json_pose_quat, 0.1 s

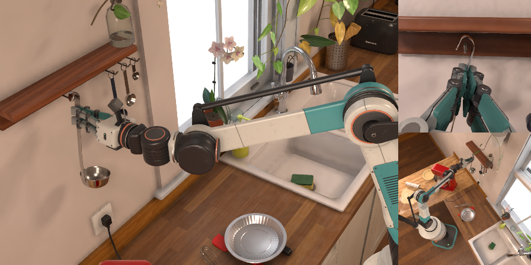R 818 -362 662, 74 -67 1, -65 -73 -21, 3. Camera 630 764 1386, -8 -80 -59, -99 14 -5
{"arm": {"position": [0.818, -0.362, 0.662], "rotation": [0.182, 0.627, -0.322, 0.685], "gripper": 0.003}}

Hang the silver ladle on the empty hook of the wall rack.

{"arm": {"position": [0.826, -0.371, 0.662], "gripper": 0.000}}
